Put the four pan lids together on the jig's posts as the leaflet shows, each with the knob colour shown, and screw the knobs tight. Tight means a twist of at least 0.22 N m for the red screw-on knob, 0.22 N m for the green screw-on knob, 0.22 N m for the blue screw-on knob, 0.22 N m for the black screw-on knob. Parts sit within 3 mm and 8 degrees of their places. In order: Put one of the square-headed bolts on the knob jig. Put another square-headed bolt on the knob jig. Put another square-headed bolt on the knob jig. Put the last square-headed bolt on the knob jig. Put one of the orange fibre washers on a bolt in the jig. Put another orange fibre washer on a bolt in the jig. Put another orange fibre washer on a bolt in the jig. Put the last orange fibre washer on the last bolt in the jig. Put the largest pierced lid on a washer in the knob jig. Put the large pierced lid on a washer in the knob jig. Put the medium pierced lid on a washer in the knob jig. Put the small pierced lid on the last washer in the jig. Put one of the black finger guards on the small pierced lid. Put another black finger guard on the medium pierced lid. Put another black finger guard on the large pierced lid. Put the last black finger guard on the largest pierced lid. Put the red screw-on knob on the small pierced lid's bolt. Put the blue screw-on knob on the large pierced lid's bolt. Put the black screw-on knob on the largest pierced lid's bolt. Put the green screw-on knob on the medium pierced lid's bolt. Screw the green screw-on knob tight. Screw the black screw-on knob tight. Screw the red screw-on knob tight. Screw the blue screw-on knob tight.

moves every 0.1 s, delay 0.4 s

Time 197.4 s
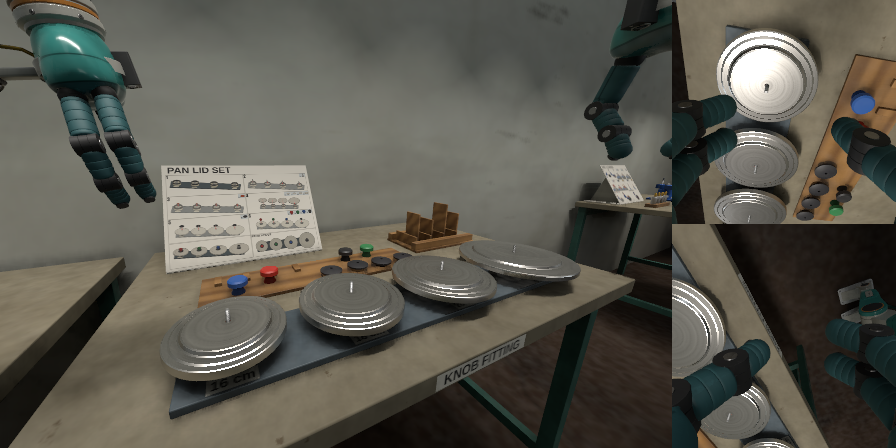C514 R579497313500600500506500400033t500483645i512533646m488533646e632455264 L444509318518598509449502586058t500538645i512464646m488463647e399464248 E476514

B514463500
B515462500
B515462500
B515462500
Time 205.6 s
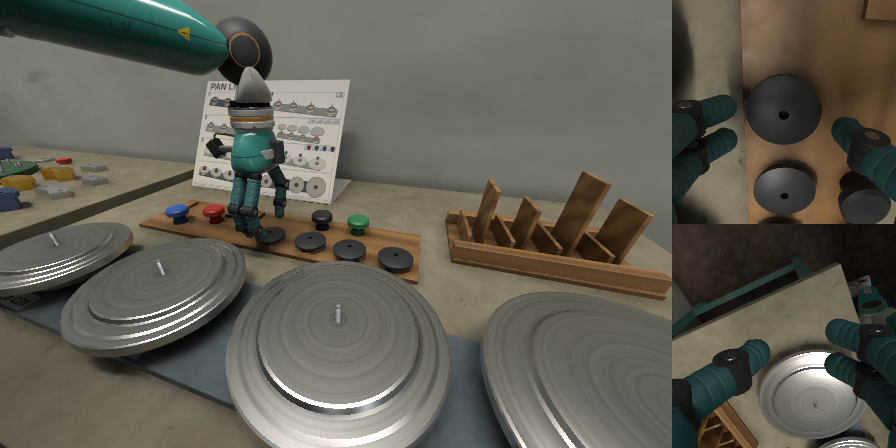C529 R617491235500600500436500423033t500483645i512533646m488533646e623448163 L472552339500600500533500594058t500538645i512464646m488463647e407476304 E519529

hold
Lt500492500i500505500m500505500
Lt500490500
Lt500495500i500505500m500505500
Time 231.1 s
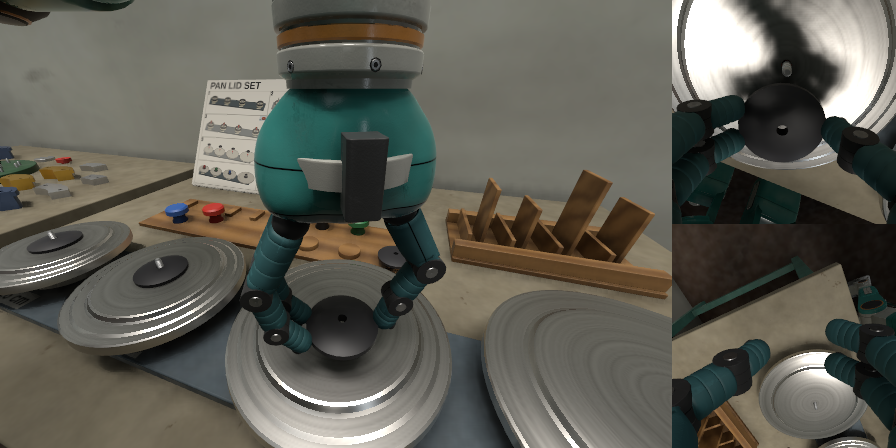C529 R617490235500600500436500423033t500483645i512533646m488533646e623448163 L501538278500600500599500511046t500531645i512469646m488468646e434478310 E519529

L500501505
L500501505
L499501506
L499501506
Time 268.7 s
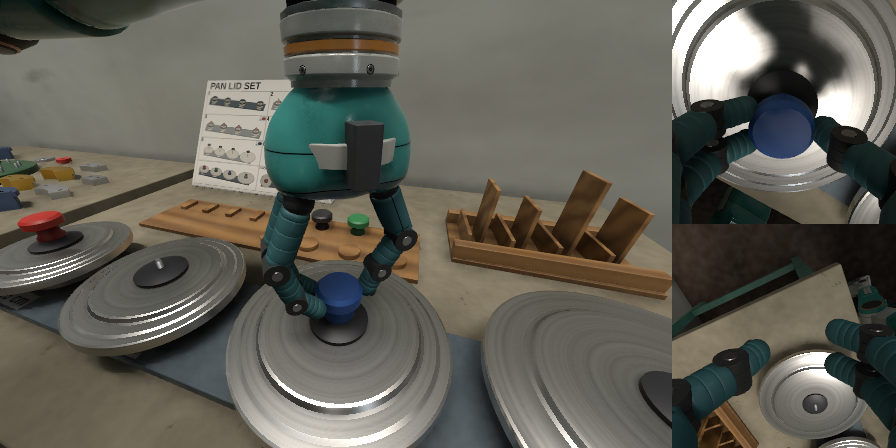C529 R617490235500600500436500423033t500483645i512533646m488533646e623448163 L501538285501600500598499518030t500524645i512477646m488477646e429483309 E519529

L499500499500551500500
L499500499500552500500
L499500499500552500500
L499500500500552500500e501491501
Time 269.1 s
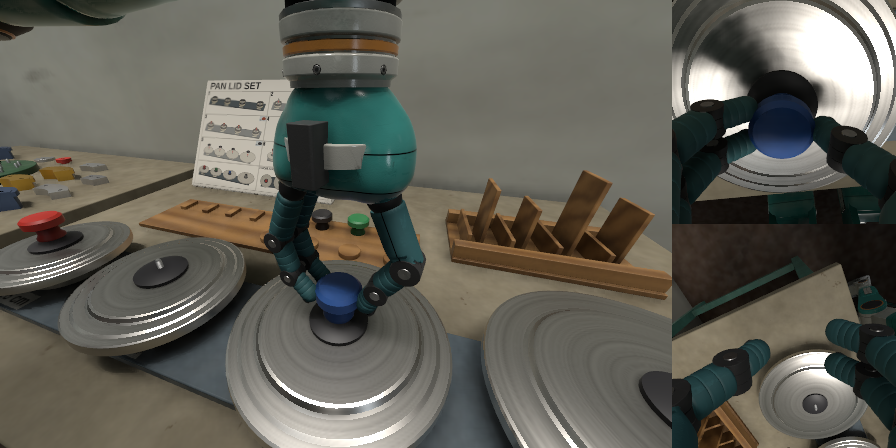C529 R617490235500600500436500423033t500483645i512533646m488533646e623448163 L501538285501600500583499444030t500524645i512477646m488477646e429480309 E519529

L499500500500551500500
L499500500500551500500
L499500500501552500500
L499500500501552501500
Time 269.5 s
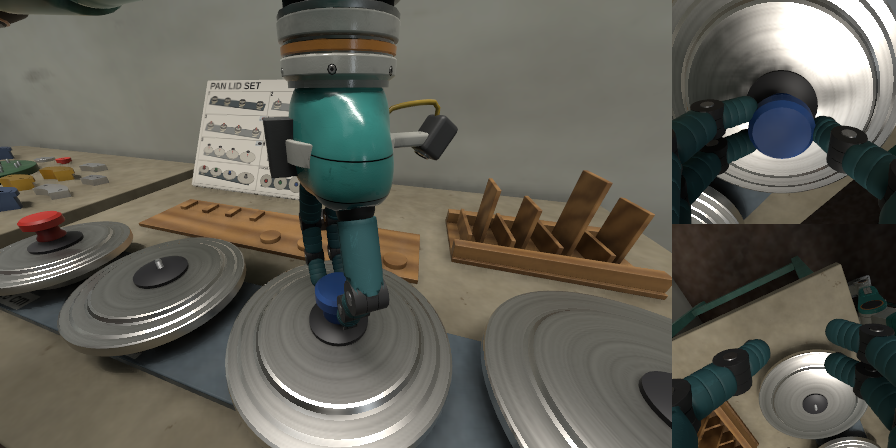C529 R617490235500600500436500423033t500483645i512533646m488533646e623448163 L500538285500600499519499402030t500524645i512477646m488477646e429478310 E519529

L499500501500552501500
L500500501500552501500
L500500501500552500500
L500500501500551500500
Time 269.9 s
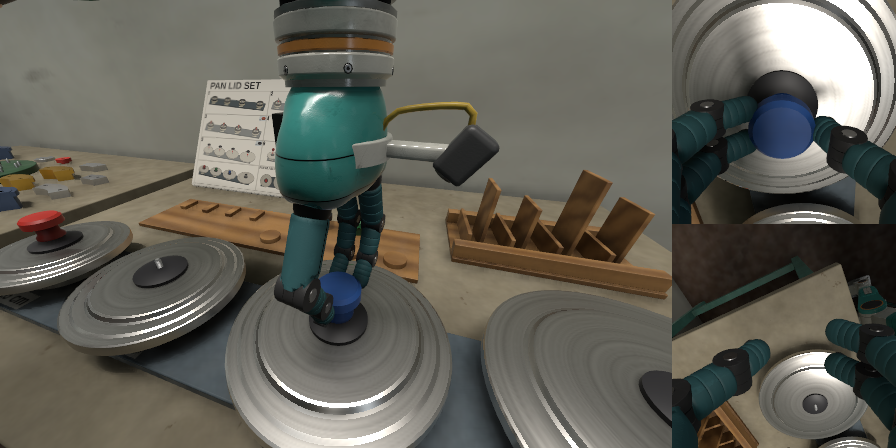C529 R617490235500600500436500423033t500483645i512533646m488533646e623448163 L500538285501600500445500417030t500524645i512477646m488477646e429475310 E519529

L499500501500548501500
L500500501500530501500
L500500501500510500500
L499500501500502500500
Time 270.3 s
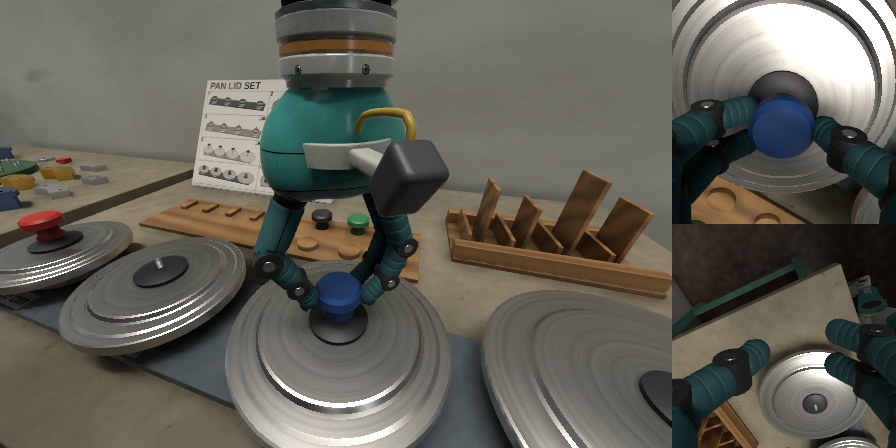C529 R617490235500600500436500423033t500483645i512533646m488533646e623448163 L500538285500600500402500480030t500524645i512477646m488477646e429473310 E519529

hold
hold
L500500500t500482494i500514496m500514496
Lt500494498i500505499m500505499
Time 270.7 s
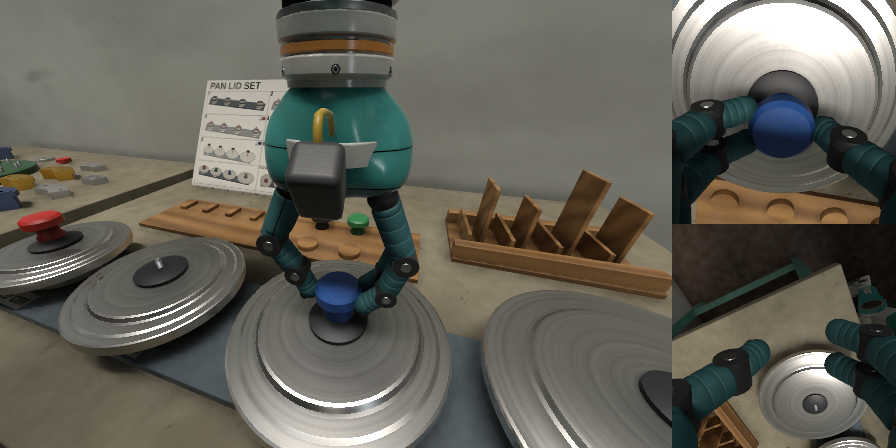C529 R617490235500600500436500423033t500483645i512533646m488533646e623448163 L500538285500600500401500516031t500524645i512477646m488477646e430472310 E519529

Lt500501500i500499500m500499500
Lt500502500i500498500m500498500
Lt500503500i500497500m500497500
Lt500504500i500496500m500496500
Lt500505500i500495500m500495500
hold
Lt500502500i500498500m500498500
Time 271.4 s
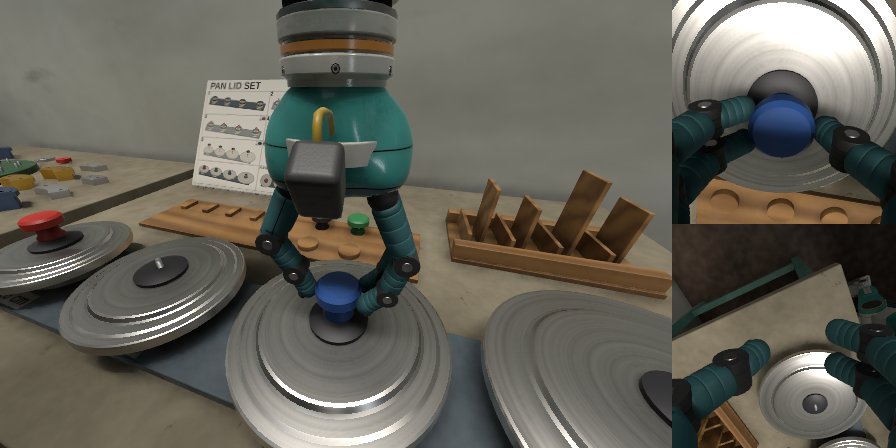C529 R617490235500600500436500423033t500483645i512533646m488533646e623448163 L500538285500600500401500516034t500526645i512475646m488475646e430472310 E519529

hold
L500500500500496500500
L500500500500477500500e500499500
L500500499500457500500
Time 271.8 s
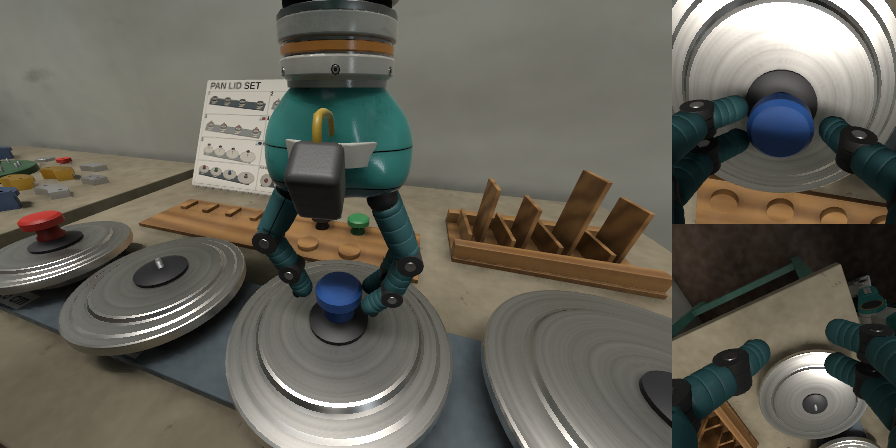C529 R617490235500600500436500423033t500483645i512533646m488533646e623448163 L500538285500600500401500516044t500531645i512470646m488470646e430472310 E519529

L500500499500447500500
L500501499500445499500
L500500499500446499500
L500500499500445500500
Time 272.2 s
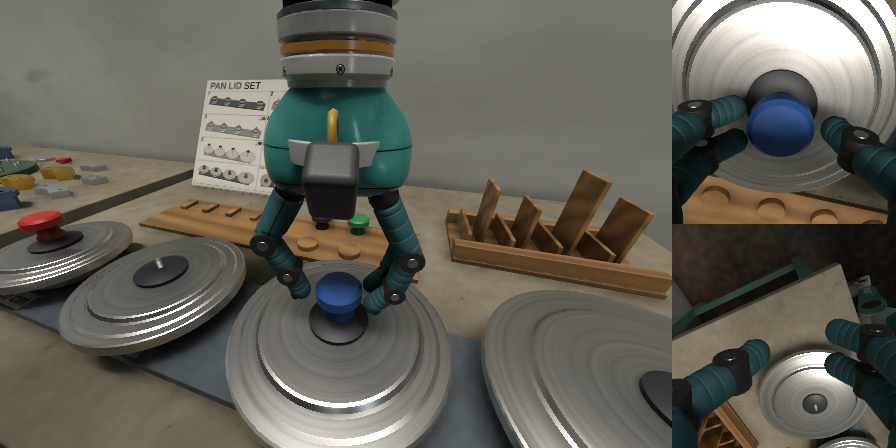C529 R617490235500600500436500423033t500483645i512533646m488533646e623448163 L500538285500600500400500502045t500531645i512469646m488470646e430472310 E519529

L501500499500445500500
L501500500500445500500e500503500
L501500500500445499500
L501500500500445499500
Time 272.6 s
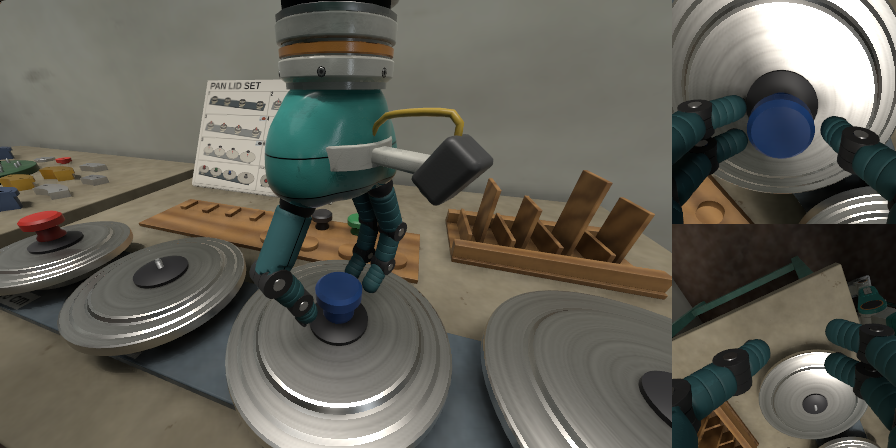C529 R617490235500600500436500423033t500483645i512533646m488533646e623448163 L500538285500600500430500429045t500531645i512469646m488470646e429475310 E519529

L501500499500446500500
L501500500500445500500
L501500501500445500500
L500499500500450500500
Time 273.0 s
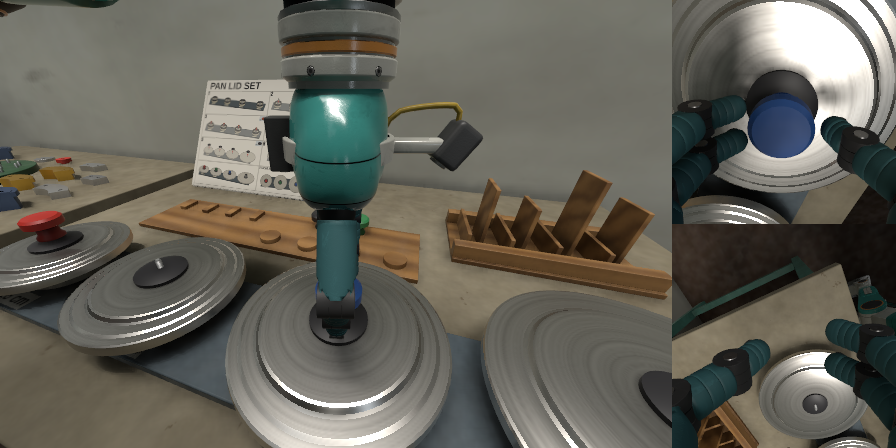C529 R617490235500600500436500423033t500483645i512533646m488533646e623448163 L500538285500600500506500400045t500531645i512469646m488470646e429477310 E519529

L500495500500468500500
L500490500
L500489501500498500500
L500491503500499500500
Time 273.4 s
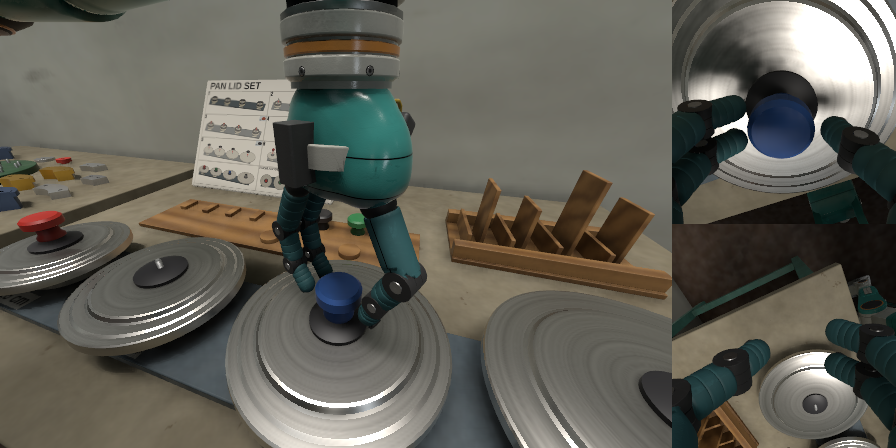C529 R617490235500600500436500423033t500483645i512533646m488533646e623448163 L501538285500600500578500437045t500531645i512469646m488470646e430480310 E519529

L499494513500496500500
L497498525500493500500
L495500537500490500500e486493499
L495500546500486500500
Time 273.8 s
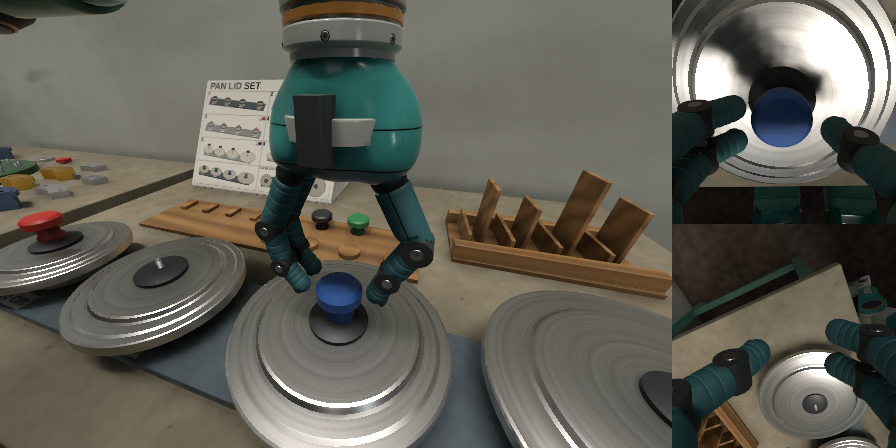C529 R617490235500600500436500423033t500483645i512533646m488533646e623448163 L501535285500600500592500462045t500531645i512469646m488470646e430479310 E519529

L495499551500485499500
L494500550500485499500
L494500550501485500500
L494501550501485500500
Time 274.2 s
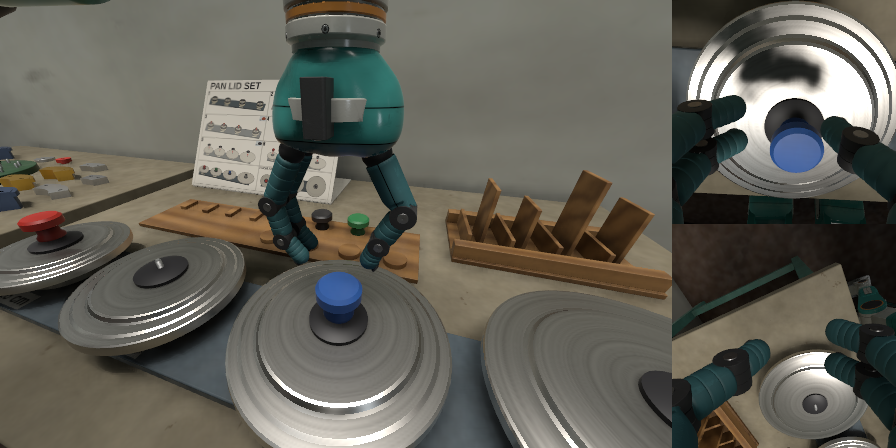C529 R617490235500600500436500423033t500483645i512533646m488533646e623448163 L500533295500600500596500471045t500531645i512469646m488470646e426477310 E519529

L495503550501485500500
L495508550500485500500
L495516547500485500500
L495521541501487500500
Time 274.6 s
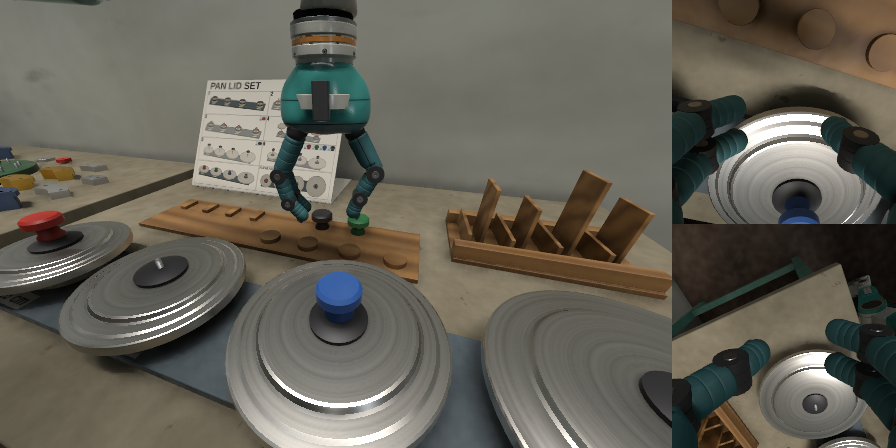C529 R617490235500600500436500423033t500483645i512533646m488533646e623448163 L498533318500600499600500494045t500531645i512469646m488470646e423475309 E519529

L496519531501491500500
L498514520501494500500
L499507509
hold
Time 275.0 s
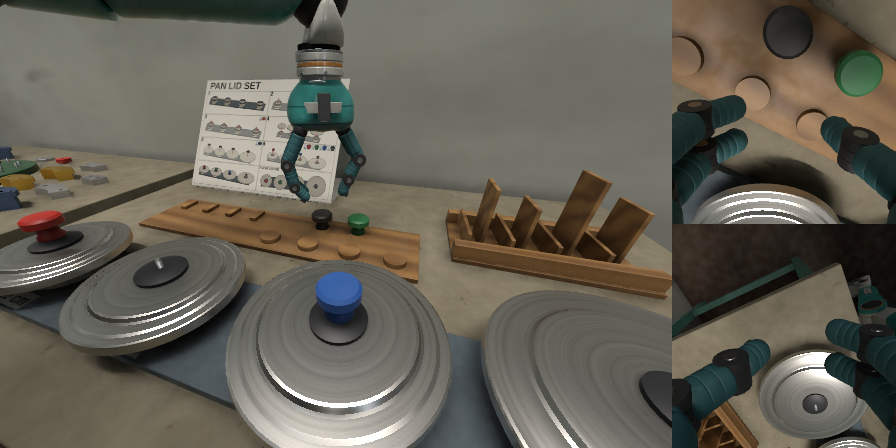C529 R617490235500600500436500423033t500483645i512533646m488533646e623448163 L496537339500600499598500518045t500531645i512469646m488470646e427477310 E519529

L500500500501500500500
hold
L500501500
L500502500
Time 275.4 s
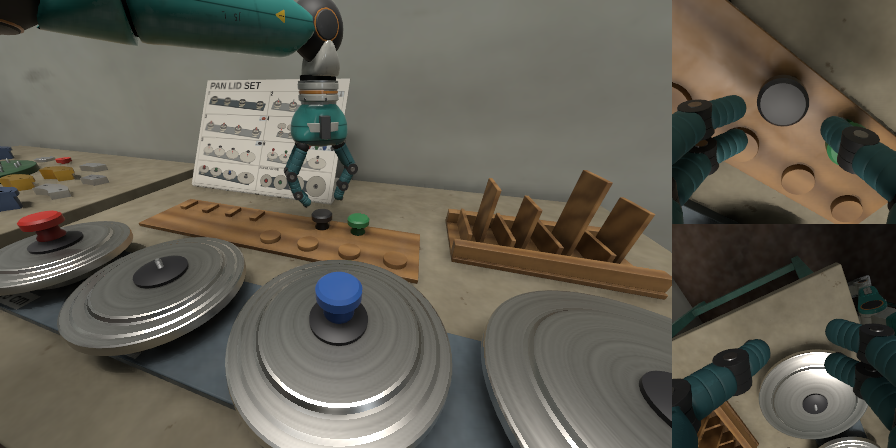C529 R617490235500600500436500423033t500483645i512533646m488533646e623448163 L495543349500600499596500527045t500531645i512469646m488470646e431479310 E519529

L500505500
L500513500
L500521501
L500520501
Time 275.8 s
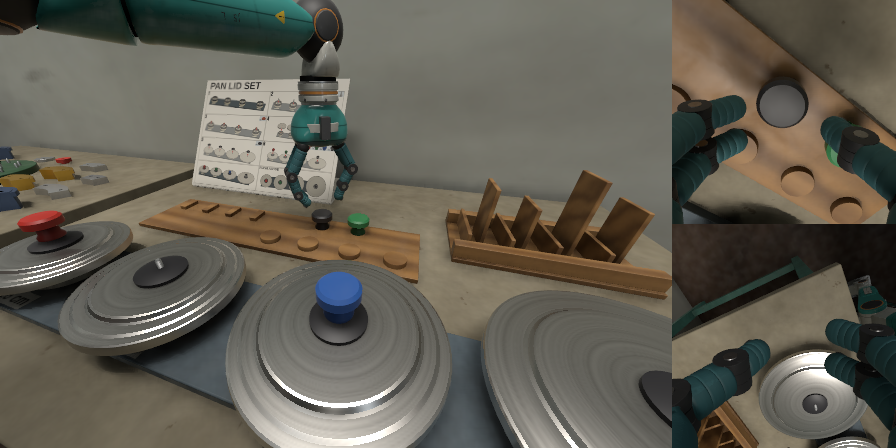C529 R617490235500600500436500423033t500483645i512533646m488533646e623448163 L495543349500600500596500527045t500531645i512469646m488470646e431479310 E519529

L500513500
L500507500
L500502500
hold
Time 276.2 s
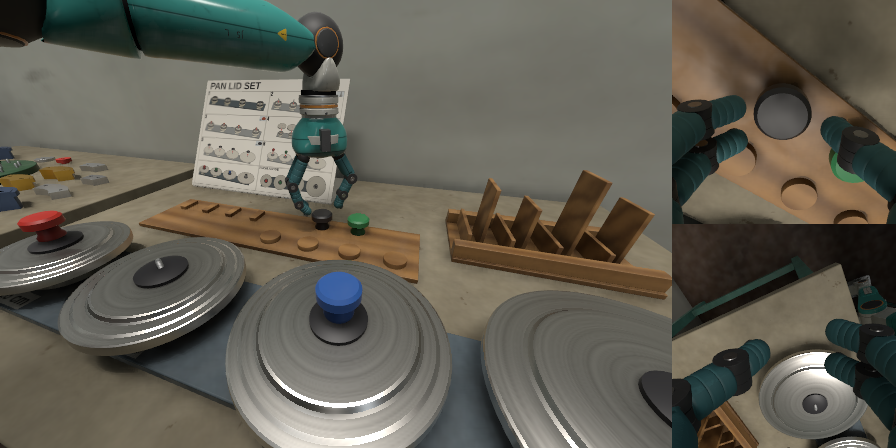C529 R617490235500600500436500423033t500483645i512533646m488533646e623448163 L494549349500600500596500527045t500531645i512469646m488470646e431482309 E519529

hold
Lt500496500i500503500m500504500
Lt500489500i500511500m500511500
Lt500489500m500511500
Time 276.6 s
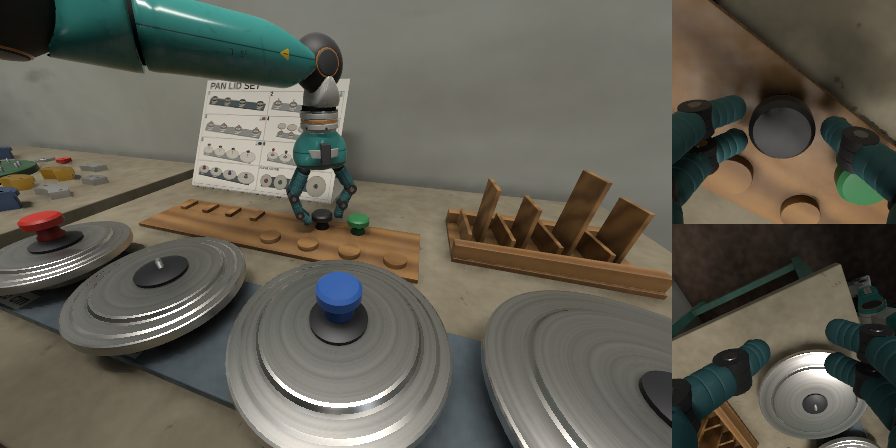C529 R617490235500600500436500423033t500483645i512533646m488533646e623448163 L495553349500600500596500527045t500531645i512469646m488470646e432484309 E519529

Lt500495499i500504500m500504500
Lt500488495i500508497m500509496
Lt500479491i500514495m500516494
Lt500478491i500516495m500517494
Lt500477491i500517495m500519494
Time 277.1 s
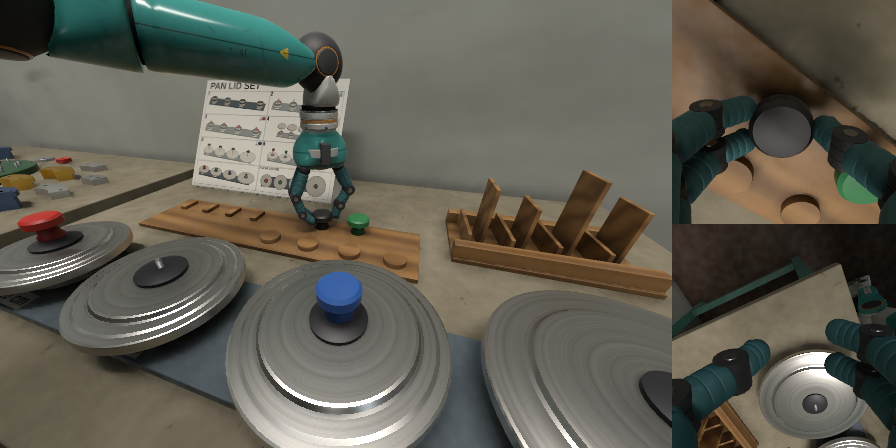C529 R617490235500600500436500423033t500483645i512533646m488533646e623448163 L494552349500600500596500527033t500525646i512475647m488475647e432484309 E519529

hold
hold
hold
hold
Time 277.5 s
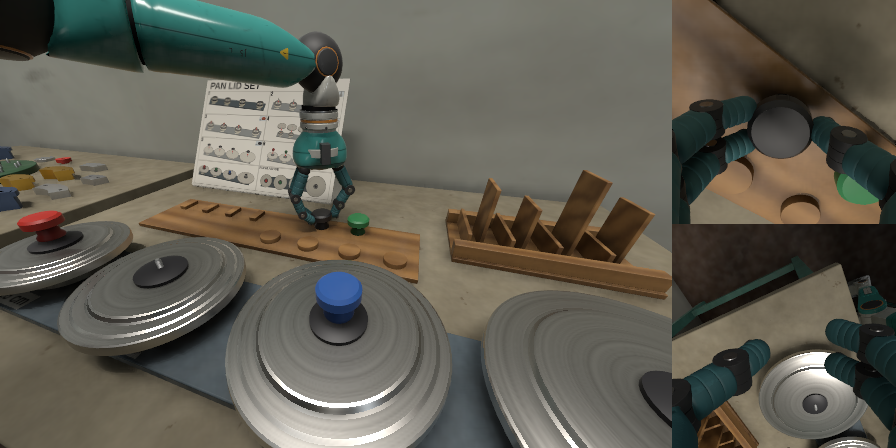C529 R617490235500600500436500423033t500483645i512533646m488533646e623448163 L494552349500600500596500527031t500524645i512476646m488476646e432484309 E519529

L500499500
L500492500
L501483499
L505471494500499500500
L509463487500497500500
L517461479500495500500
L524464471499493500500
L529474465499492500500
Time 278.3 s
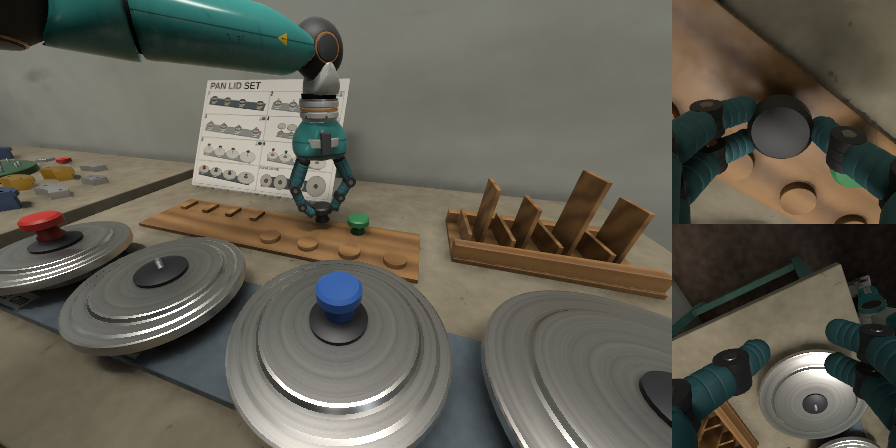C529 R617490235500600500436500423033t500483645i512533646m488533646e623448163 L495547349500600500596500527031t500524645i512476646m488476646e431482309 E519529

L531484462500492500500
L533492459500491500500
L534497459499490500500
L534500458499490500500
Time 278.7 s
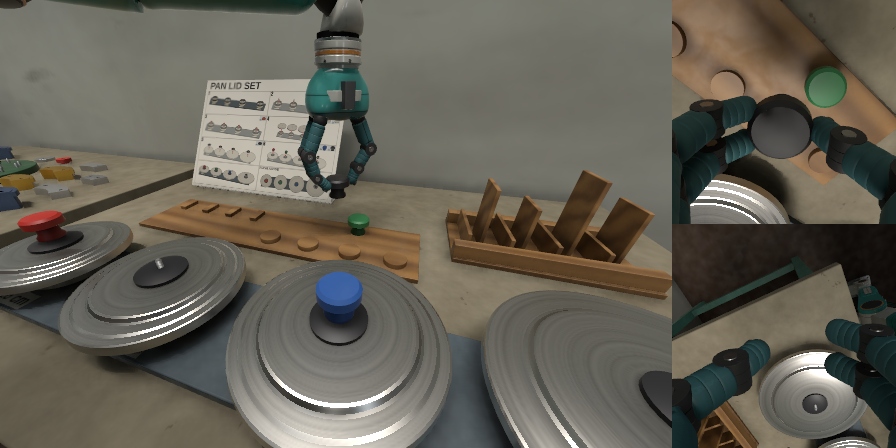C529 R617490235500600500436500423033t500483645i512533646m488533646e623448163 L503531339501600500593499536031t500524645i512476646m488476646e432475311 E519529

L534500459500491500500
L534501458500491500500
L534501458499491500500
L533500459499491500500
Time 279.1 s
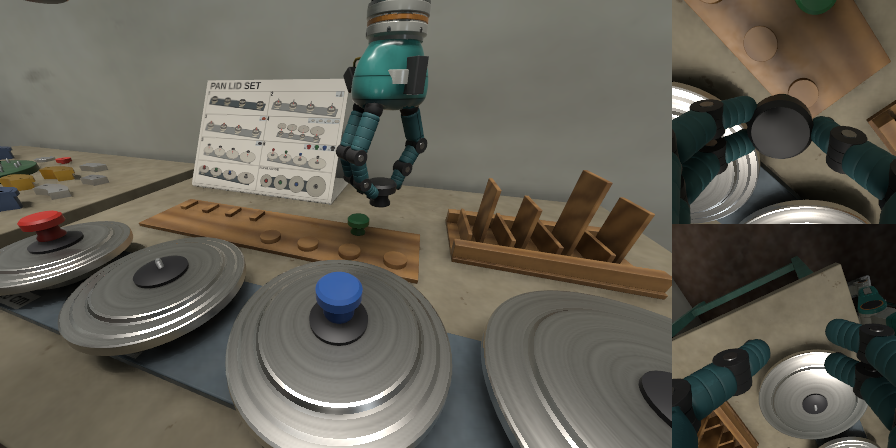C529 R617490235500600500436500423033t500483645i512533646m488533646e623448163 L517528320500600500587500548031t500524645i512476646m488476646e441474311 E519529

L533500459500490500500
L533500459500491500500
L534500459500491499500
L534500458500490499500
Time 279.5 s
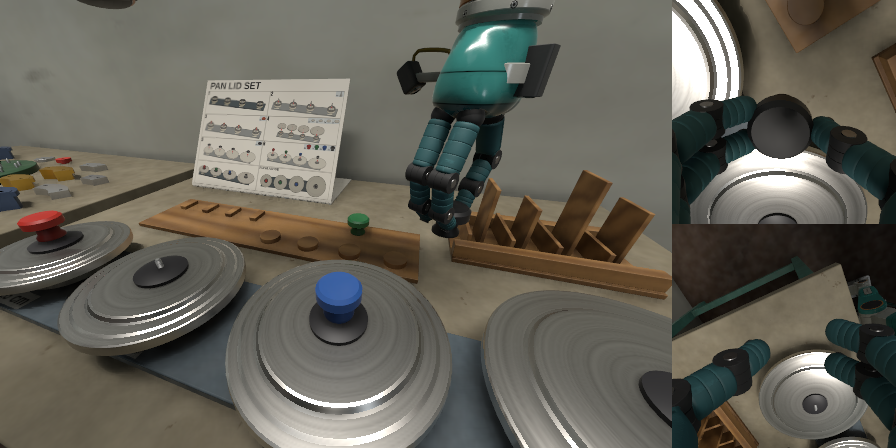C529 R617490235500600500436500423033t500483645i512533646m488533646e623448163 L532528302500600500580500560031t500524645i512476646m488476646e456475309 E519529

L533501458500491500500
L532507460499491500500
L530513464499492499500
L522514473500494499500
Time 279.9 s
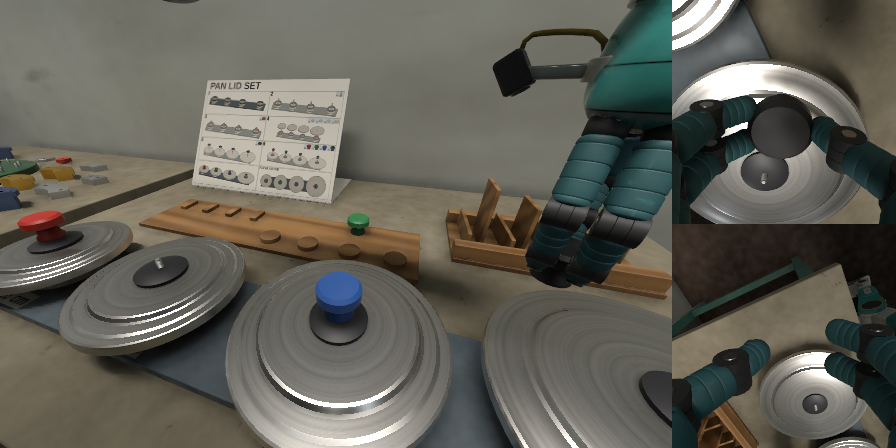C529 R617490235500600500436500423033t500483645i512533646m488533646e623448163 L547528283500600500570500571031t500524645i512476646m488476646e472476303 E519529

L514511483500496500500
L506506492
hold
L500500500500500499500
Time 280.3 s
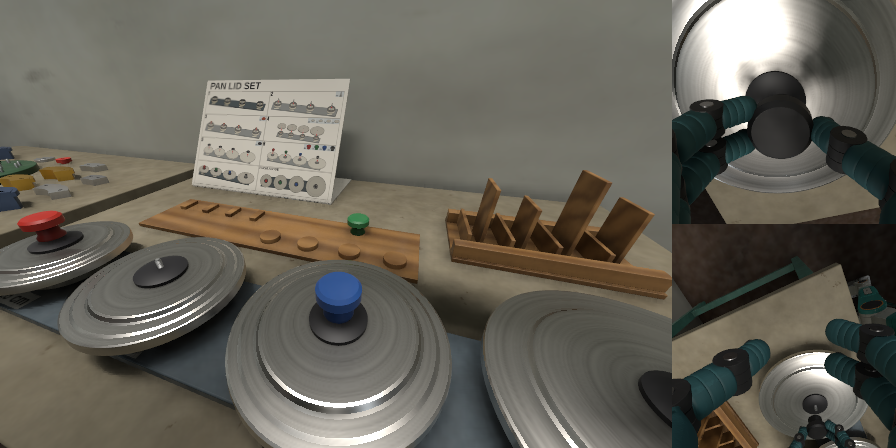C529 R617490235500600500436500423033t500483645i512533646m488533646e623448163 L560532266500600500561500579031t500524645i512476646m488476646e488477293 E519529

hold
hold
L498500502
L496501503t500478492i500518494
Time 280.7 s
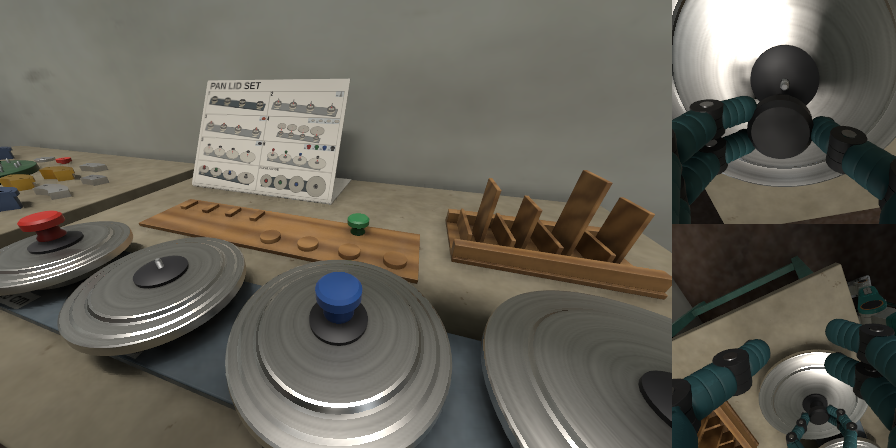C529 R617490235500600500436500423033t500483645i512533646m488533646e623448163 L562534263500600500559500581031t500524645i512476646m488476646e492478290 E519529

L496502503
L496502504
L495502504
L495502503
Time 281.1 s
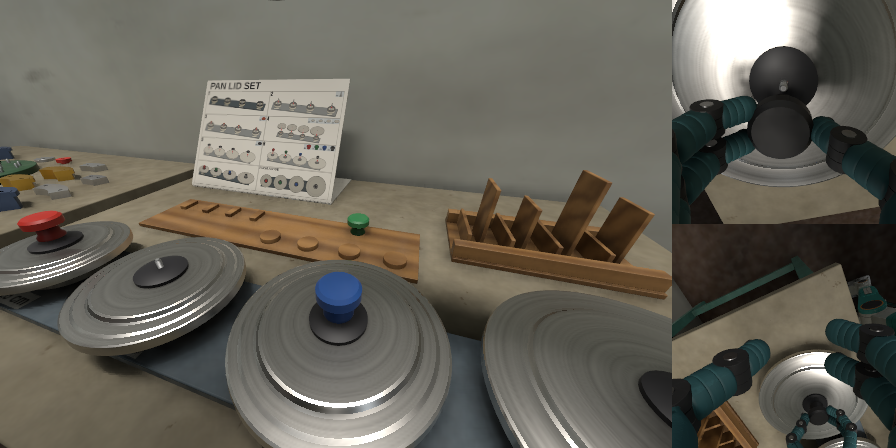C529 R617490235500600500436500423033t500483645i512533646m488533646e623448163 L562534264500600500559500581031t500524645i512476646m488476646e492478290 E519529

L497502502
L499503502
L499505501
L500506500
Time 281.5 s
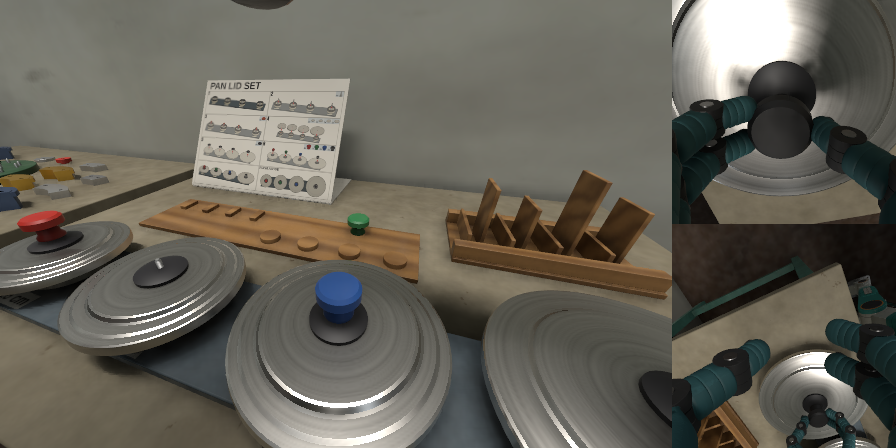C529 R617490235500600500436500423033t500483645i512533646m488533646e623448163 L560535265500600500559500581031t500524645i512476646m488476646e490479292 E519529

L500505500
L500503500
L500500500
hold
